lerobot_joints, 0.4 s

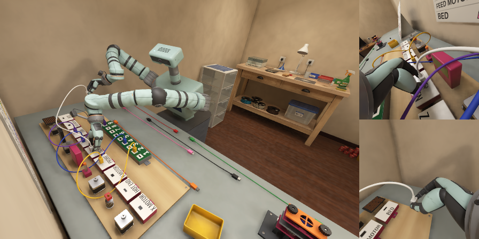R joints 149 76 -112 125 -155 125 -46, 578 -269 157, 71 -1 -71, -1 -100 0, 5, tips 13 26 104, 13 49 105, 6 38 53. L joints 131 19 -115 47 -125 113 -70, 724 81 46, 37 2 -93, 2 -100 -1, 3, tips 14 -28 104, 13 -50 105, 5 -37 52. Torso joints 86. Base. Camera 911 686 565, -68 -53 -51, -67 74 12
{"right_j1.pos": 148.5, "right_j2.pos": 75.5, "right_j3.pos": -112.0, "right_j4.pos": 125.2, "right_j5.pos": -155.1, "right_j6.pos": 124.8, "right_j7.pos": -46.5, "right_grip.pos": 6, "right_thumb_x.pos": 13.0, "right_thumb_y.pos": 26.1, "right_thumb_z.pos": 104.4, "right_index_x.pos": 13.2, "right_index_y.pos": 49.1, "right_index_z.pos": 105.5, "right_middle_x.pos": 5.7, "right_middle_y.pos": 38.0, "right_middle_z.pos": 53.1, "left_j1.pos": 130.6, "left_j2.pos": 19.4, "left_j3.pos": -114.7, "left_j4.pos": 46.6, "left_j5.pos": -124.6, "left_j6.pos": 113.0, "left_j7.pos": -70.5, "left_grip.pos": 4, "left_thumb_x.pos": 14.5, "left_thumb_y.pos": -28.1, "left_thumb_z.pos": 104.0, "left_index_x.pos": 13.3, "left_index_y.pos": -50.4, "left_index_z.pos": 105.0, "left_middle_x.pos": 5.4, "left_middle_y.pos": -37.4, "left_middle_z.pos": 52.3, "t1.pos": 85.7, "forward.pos": 0.0, "left.pos": 0.0, "turn_left.pos": 0.0}

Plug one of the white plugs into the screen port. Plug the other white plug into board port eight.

{"right_j1.pos": 148.6, "right_j2.pos": 75.6, "right_j3.pos": -112.1, "right_j4.pos": 125.5, "right_j5.pos": -155.2, "right_j6.pos": 125.0, "right_j7.pos": -46.4, "right_grip.pos": 0, "right_thumb_x.pos": 14.6, "right_thumb_y.pos": 42.0, "right_thumb_z.pos": 99.4, "right_index_x.pos": 15.5, "right_index_y.pos": 35.2, "right_index_z.pos": 99.9, "right_middle_x.pos": 5.7, "right_middle_y.pos": 38.1, "right_middle_z.pos": 53.1, "left_j1.pos": 131.6, "left_j2.pos": 19.9, "left_j3.pos": -114.8, "left_j4.pos": 47.0, "left_j5.pos": -124.4, "left_j6.pos": 113.6, "left_j7.pos": -71.0, "left_grip.pos": 0, "left_thumb_x.pos": 14.8, "left_thumb_y.pos": -36.6, "left_thumb_z.pos": 101.4, "left_index_x.pos": 15.1, "left_index_y.pos": -41.0, "left_index_z.pos": 102.1, "left_middle_x.pos": 5.4, "left_middle_y.pos": -37.5, "left_middle_z.pos": 52.2, "t1.pos": 86.0, "forward.pos": 0.1, "left.pos": 0.0, "turn_left.pos": 0.0}
